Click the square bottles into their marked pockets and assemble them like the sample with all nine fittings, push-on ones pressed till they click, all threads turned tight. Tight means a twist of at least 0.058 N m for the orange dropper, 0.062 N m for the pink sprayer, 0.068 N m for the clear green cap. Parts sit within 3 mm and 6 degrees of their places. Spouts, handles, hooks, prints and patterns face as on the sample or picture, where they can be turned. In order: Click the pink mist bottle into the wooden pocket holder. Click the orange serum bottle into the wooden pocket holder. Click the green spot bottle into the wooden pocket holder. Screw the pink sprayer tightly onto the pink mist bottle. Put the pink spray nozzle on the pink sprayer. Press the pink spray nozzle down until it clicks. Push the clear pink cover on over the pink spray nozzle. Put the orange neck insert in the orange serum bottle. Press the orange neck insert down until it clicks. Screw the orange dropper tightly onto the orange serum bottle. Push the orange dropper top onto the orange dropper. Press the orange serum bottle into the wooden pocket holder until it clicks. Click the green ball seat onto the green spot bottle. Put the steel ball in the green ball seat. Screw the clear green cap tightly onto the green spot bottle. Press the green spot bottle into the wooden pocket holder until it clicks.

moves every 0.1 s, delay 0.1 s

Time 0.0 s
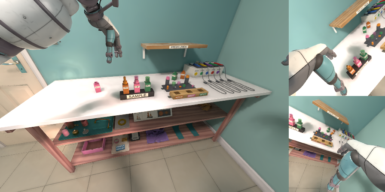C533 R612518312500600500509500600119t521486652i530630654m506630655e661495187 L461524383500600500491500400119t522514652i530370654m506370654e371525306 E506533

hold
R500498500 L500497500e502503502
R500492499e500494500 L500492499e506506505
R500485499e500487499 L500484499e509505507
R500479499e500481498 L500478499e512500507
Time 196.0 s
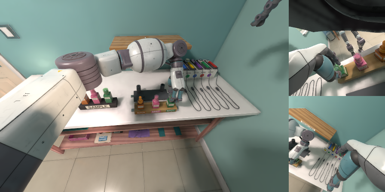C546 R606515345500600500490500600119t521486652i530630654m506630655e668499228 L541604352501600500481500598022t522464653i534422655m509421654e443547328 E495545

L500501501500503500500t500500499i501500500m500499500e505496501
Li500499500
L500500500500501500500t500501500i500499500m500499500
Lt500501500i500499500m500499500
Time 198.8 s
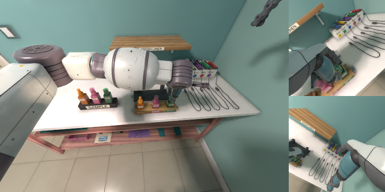C546 R606516345500600500490500600119t521486652i530630654m506630655e668499228 L541603352502600500496500400035t522470653i534414654m509414655e421541325 E495545

L502500500500450502500e558478508
L501500499500455502500e553458504
L501497500501465502500e543454500
L500499499500474502500e530476499
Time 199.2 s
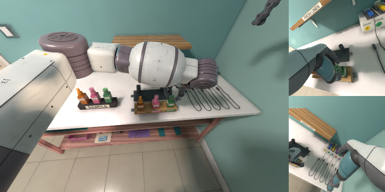C546 R606515344500600500490500600119t521486652i530630654m506630655e667498227 L542603351502600500558499419035t522470653i534414654m509414655e442533327 E495545

L499498500500485502500
L499501500
hold
hold
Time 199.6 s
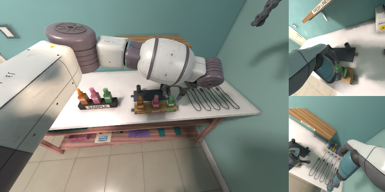C546 R606515344500600500490500600119t521486652i530630654m506630655e668499228 L541603351500600500572500431035t522470653i534414654m509414655e450528328 E495545

hold
hold
hold
hold
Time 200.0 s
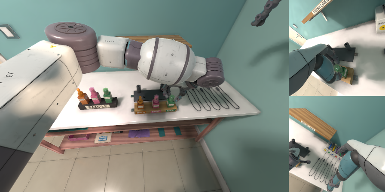C546 R606515344500600500490500600119t521486652i530630654m506630655e668499228 L541603351500600500572500431035t522470653i534414654m509414655e450528328 E495545

hold
L500501499500502500500t500497500i500501500m500503500e501492499
L500501499500503500500t500495500i500504500m500505500e499489499
L500500500500503500500m500505500e500491499
L500501500t500496500i500504500m500505500e498498500
Lt500497500i500504500m500505500e501495499
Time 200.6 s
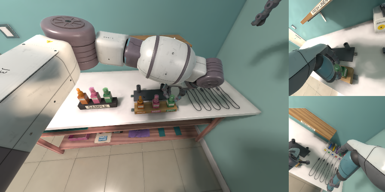C546 R606515344500600500490500600119t521486652i530630654m506630655e668499228 L541603351500600500570500428027t522466653i534417654m509419655e450524327 E495545

L500501500500501500500t500501500m500501500
L500499500500508500500t499500500i500499501m500501500e497486498
L500503499500517500500t500495499i499500500m500502499
L500500500500529500500t501491498i499502499m500504498
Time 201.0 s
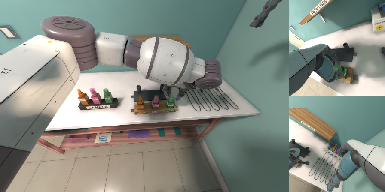C546 R606516345500600500490500600119t521486652i530630654m506630655e668500228 L542605352500600500567500425025t521466653i534420655m509421655e449523327 E495545

L499500500499539499500t501490498i499504499m500505498
L499500500499548499500t501491498i500504499
L499500500500554499500t501491498i500504499m500506498
L499500500500557499500e441499490
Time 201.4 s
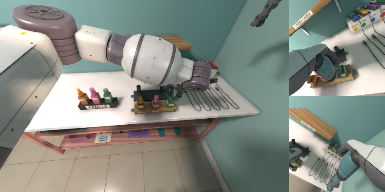C546 R606516345499600500490500600119t521486652i530630654m506630655e668500228 L541604351499600500522500402022t522463653i533420654m509421654e436519326 E495545

L499500500500556499500t500491498
L499500500499550499500e455500489
L500500500499544498500
Re500499499 L500500500499539498500e477497492
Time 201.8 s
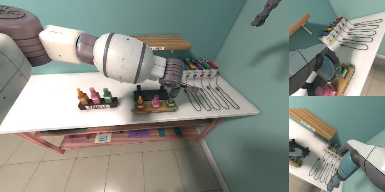C546 R606515345499600500490500600119t521486652i530630654m506630655e668499228 L541604352498600501448500415022t522463653i534420654m509421654e416519322 E495545

L500500500499535499500
L500500500499531499500
L500500500498529499500
L500500500499529499500
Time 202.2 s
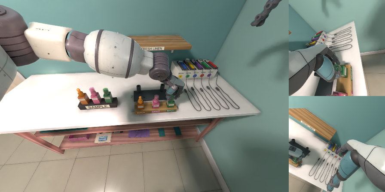C546 R606515345500600500490500600119t521486652i530630654m506630655e668499228 L541604352499600502413500451022t521463653i534420654m509421654e410517319 E495545

L501500500499529499500e495532503
L500500500500529500500e496546504
L500500500500529500500
L500500500500532500500
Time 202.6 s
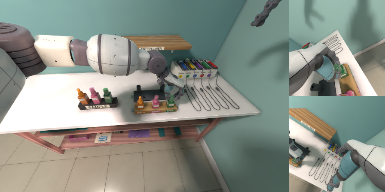C546 R606515345500600500490500600119t521486652i530630654m506630655e668499228 L541604352500600501401500489022t521463653i534420654m509422654e408529320 E495545

L500500500499537501500
L500500500499541501500e530527509
L501500500500547501500
L501500500500553501500e551513511
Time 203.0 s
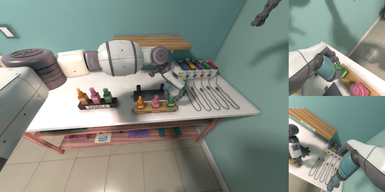C546 R606515345500600500490500600119t521486652i530630654m506630655e668499228 L541604352500600500407500538022t521463653i534420654m509422654e415544323 E495545

L501500499500553501500
L501500500500549501500e554499508
L500500499500539501500
L500500500501529502500
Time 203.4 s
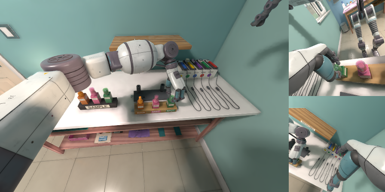C546 R606516345500600500490500600119t521486652i530630654m506630655e667499228 L541604352502600500455501589022t521463653i533421654m509422654e435548327 E495545

L500500500501517502500
hold
hold
hold
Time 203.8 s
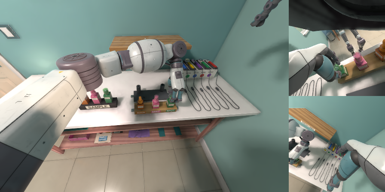C546 R606516345500600500490500600119t521486652i530630654m506630655e668499228 L541604352501600499481501598022t522464653i533421654m509422654e444548328 E495545

L499500500501501501500t500493498i500502500m500503499e502494501
L499500500501503500500t500498500i500501500m500501500
L499500500500503500500t500501500i500499500m500499500
hold
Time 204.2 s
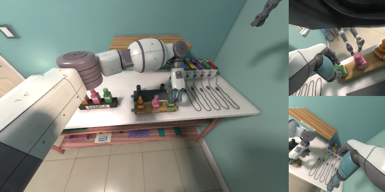C546 R606515345500600500490500600119t521486652i530630654m506630655e668499228 L541604352501600500483500599022t522464653i534420654m509422654e444546328 E495545

Lt500501500i500499500m500499500
L499500500500499500500t500501500i500499500m500499500
L499499500500493500500t500504500i500496500m500496500
L499499500500485500500t500505500m500494500
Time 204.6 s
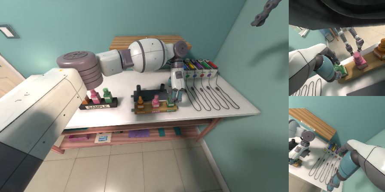C546 R606515345500600500490500600119t521486652i530630654m506630655e668499228 L541604352501600500484500599025t522466653i534419654m509421654e445546328 E495545

L499499500501474500500t500503500i500498500e472501498
L500500500500465500500i500499500
L499499500500457500500e454498494
L499500500500452499500t499500500i500499500
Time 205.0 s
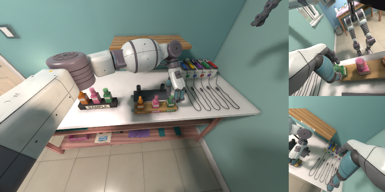C546 R606515345499600500490500600119t521486652i530630654m506630655e668499228 L541604352499600501453499588034t522470653i534416654m509415655e435547327 E495545

L499499500501449499500e446488489
L499500499500450498500e450481488
L500498499500455498500
L500499499500460498500
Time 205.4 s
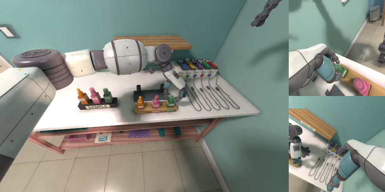C546 R606515345499600500490500600119t521486652i530630654m506630655e668499228 L541604352498600501408498538035t521470653i534415654m509415655e416542323 E495545

L501500499501464498500e481464492
L500500499501467499500
L500499499501469499500
L500500499501469499500e495490497
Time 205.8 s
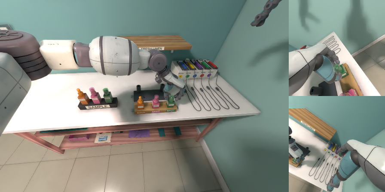C546 R606515345500600500490500600119t521486652i530630654m506630655e668499228 L541604352499600500401499487035t521470653i534415654m509415655e408528320 E495545

L501500499501467499500e494522500
L500501499500465500500e495547502
L500500501501463500500e503558503
L501499501501459500500e514547505
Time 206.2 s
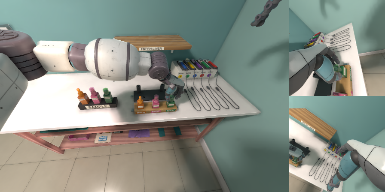C546 R606515345500600500490500600119t521486652i530630654m506630655e668499228 L541604351500600500417500445035t521470653i534415654m509415655e406533320 E495545

L502501500501455500500
L502499500501455501500
L502500500501459501500e538503511
L501500500501468502500
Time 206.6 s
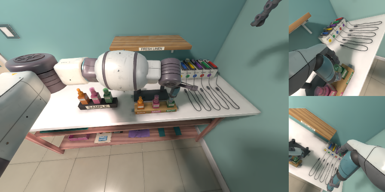C546 R606515345500600500490500600119t521486652i530630654m506630655e668499228 L541604352501600499462500407035t521470653i534415654m509415655e414547323 E495545

L500500500501478502500
L500499500501488502500
hold
hold
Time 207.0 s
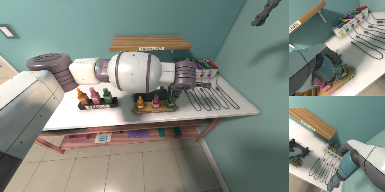C546 R606515344500600500490500600119t521486652i530630654m506630655e668499228 L541603351501600500496500400035t521470653i534415654m509415655e424547325 E495545

hold
L500500500500502500500t500495500i500503500m500504500
L500501500500503500500t500494500i500504500m500505500
L499501500500503500500t500494500i500504500m500505500
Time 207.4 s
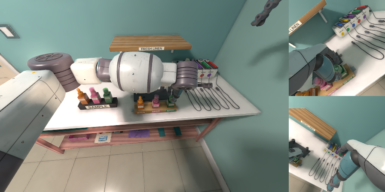C546 R606515344500600500490500600119t521486652i530630654m506630655e668499228 L541603351500600501495501400033t521469653i534415654m509415655e424547325 E495545

Lt500495500i500504500m500505500
Lt500500499i500504500m501500500
L500500500500501500500t500498499i500499500m500501499
L500501500500507500500t500493498i499501499m500503498
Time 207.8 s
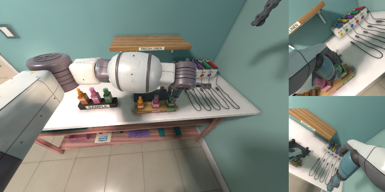C546 R606515344500600500490500600119t521486652i530630654m506630655e668499228 L541604351500600501493501400025t521465654i534420655m509420655e423547325 E495545

L500501500500514500500t501488498i499503499m500506498e487496497
L499500500500525500500t501488497i499505499
L499500500499535500500t500488497
L499501501499543499500t499487497i500505499m499506498e465497489
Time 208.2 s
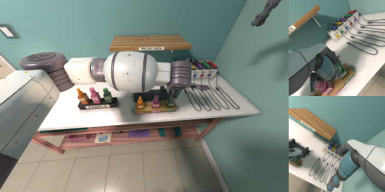C546 R606515344500600500490500600119t521486652i530630654m506630655e668499228 L541604351499600501474501403023t523463653i533420654m509420654e418546324 E495545

L500501501499547499500e468487490
L500500500499545499500t498488497m500505498e476484492
L500500500499540499500
L501500501499537499500t494490497i499506498
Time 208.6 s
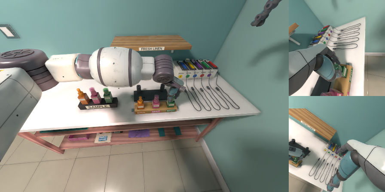C546 R606515345500600500490500600119t521486652i530630654m506630655e668499228 L541604352498600501424499435020t526461653i534419655m508422654e407542320 E495545

L501500500499537498500
L502500499499537499500t487490497i499508498m501501500
L502500498499538499500e511526503
L503500497499540500500e519536504
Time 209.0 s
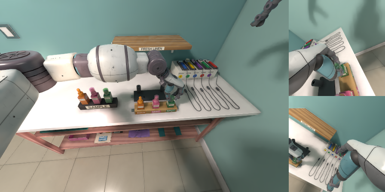C546 R606516345500600500490500600119t521486652i530630654m506630655e668499228 L541604353499600501402500480018t534459653i534417655m507426653e406544319 E495545

L501501498499541500500
L501501498499541500500t493492497m501496501
L500501497499540501500i500512497
L500500498500533501500t498491497i499512497m500503499e532505508
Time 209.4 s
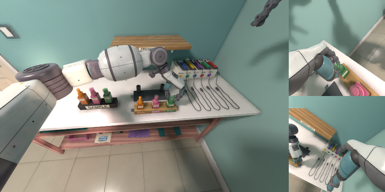C546 R606516345500600500490500600119t521486652i530630654m506630655e668499227 L541604352501600501406501533019t519460652i533417655m509425653e414555321 E495545

L501500498500523501500
L500500499499513501500
hold
hold
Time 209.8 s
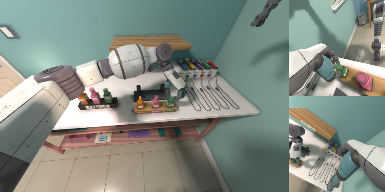C546 R606516345500600500490500600119t521486652i530630654m506630655e668499228 L541604352501600501422501563018t518461653i533419655m509427652e423557324 E495545

L500500499t501490498i500509498
hold
hold
hold
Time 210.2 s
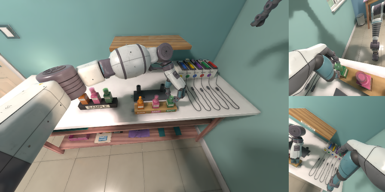C546 R606516345500600500490500600119t521486652i530630654m506630655e668499228 L541604352501600500423501564017t518461653i534419655m509428652e424557324 E495545

L500501499t500493498i499506498
L500502500t500499500i500501500
Lt500501500i500499500m500499500
hold
Lt500501500i500499500m500498500
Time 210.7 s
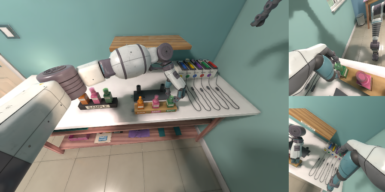C546 R606515345500600500490500600119t521486652i530630654m506630655e668499228 L541605352501600500423500564019t518462653i534418655m509428652e424558324 E495545

L500501500500498500500t500501500i500499500m500498500
L500502499500489500500t500504500i500496500m500495500
L499502499501479500500t502509500i500493500m500489502e479496496
L499502499501474500500t503514500i500491500m500486502
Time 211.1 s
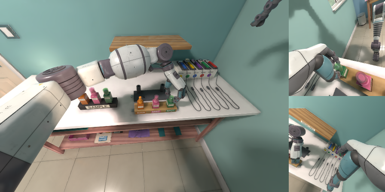C546 R606516345500600500490500600119t521486652i530630654m506630655e668499228 L541605352500600500420500559023t518464653i534416655m509425652e423558324 E495545

L499501500500472500500t503513500i500492500m500486502
L500501499500472499500t502506500i500496500e476492494
L500501500500472499500i500500499
L499501500500472499500
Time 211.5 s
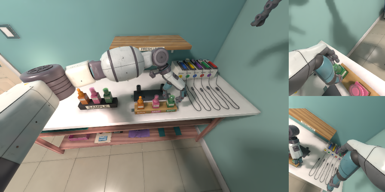C546 R606515345500600500490500600119t521486652i530630654m506630655e668499228 L541606352499600500403499526050t521478653i534406655m509409654e413555321 E495545

L499503499500474499500t500499500i500501500
L500507499501483500500e490492497
L500512500501493500500e497498499
L500513501
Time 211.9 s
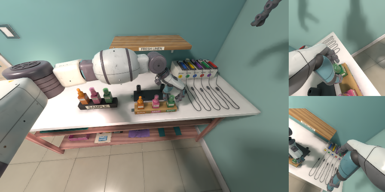C546 R606515345500600500490500600119t521486652i530630654m506630655e668499228 L541607352500600500400500492049t521477653i534407655m509408654e407551320 E495545

L500513500
L500507500
L500503500
hold
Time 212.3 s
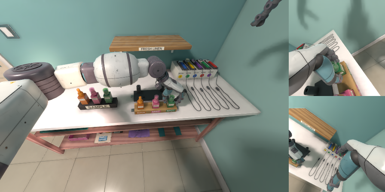C546 R606515345500600500490500600119t521486652i530630654m506630655e668499228 L541612352500600501400500491049t521477653i534408655m509408654e407553319 E495545

hold
hold
Lt500499500i500502500m500502500
Lt500495500i500506500m500505500
hold
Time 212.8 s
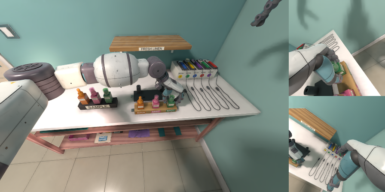C546 R606515345500600500490500600119t521486652i530630654m506630655e668499228 L541612352500600501400500491047t521476653i534409655m509409654e407553319 E495545

Lt500496500i500506500m500505500
Lt500497500i500506500m500505500
L500501500t500497500i500506500m500505500
Lt500496500i500501500m500505500
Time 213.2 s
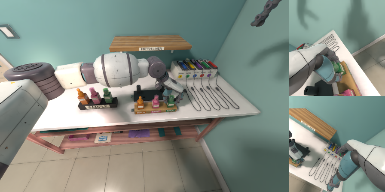C546 R606515345500600500490500600119t521486652i530630654m506630655e668499228 L541612352500600501400500491036t522472653i534416655m509415655e407553319 E495545

Lt500494499i499504499m500502499
Lt501481496i498510497m500508497
Lt503469491i498517495m499514494
Lt503467489i498518494m499515493
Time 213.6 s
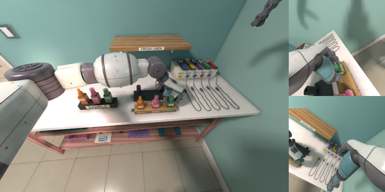C546 R606515345500600500490500600119t521486652i530630654m506630655e668499228 L541612352500600501400500491033t521470653i534417655m509416654e407553319 E495545

L500499500t503466489i498520495m499517494
L500498500i497519494
L500497500
L500497500
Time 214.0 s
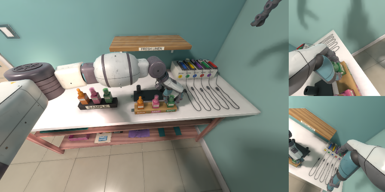C546 R606515345500600500490500600119t521486652i530630654m506630655e668499228 L541612352500600501400500491032t521469653i534417655m509417654e407553319 E495545

L500497500
hold
hold
hold
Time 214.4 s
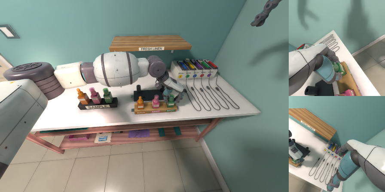C546 R606515345500600500490500600119t521486652i530630654m506630655e668499228 L541611352500600501400500491032t521469653i533418655m509417654e407553319 E495545

L500499500
hold
L500501500
L500505500
L500509500
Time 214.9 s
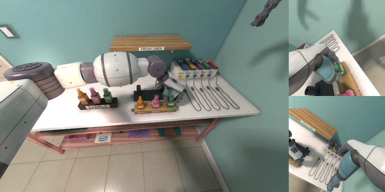C546 R606515345500600500490500600119t521486652i530630654m506630655e668499228 L541611352500600501400500491032t521470653i533418655m509417654e407553320 E495545

L499511500
L499514500
L499518500
L499518501
